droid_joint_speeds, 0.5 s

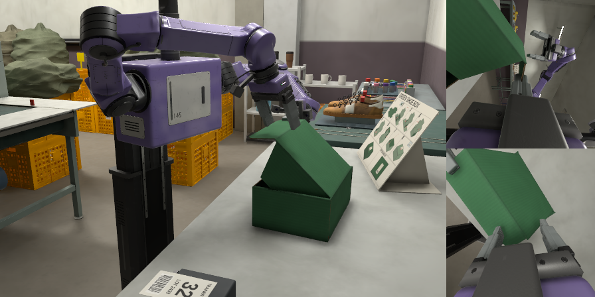R joints 135 37 60 105 -32 -71 -3, 493 -63 281, 16 35 -92, 97 -22 8, 79. L joints 119 86 42 129 21 -44 -20, 406 129 238, 19 -98 0, -11 -2 99, 2. Torso joints 719. Base. Camera 1006 -963 508, -59 76 -28, 79 61 -1

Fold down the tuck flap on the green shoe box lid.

[-0.30, -0.45, 0.17, -0.08, -0.10, 0.17, -0.41, 0.16, -0.29, -0.13, 0.03, -0.11, 0.24, -0.06, -1.55, 1.00, 0.001, 0.000, 0.000, 0.000]
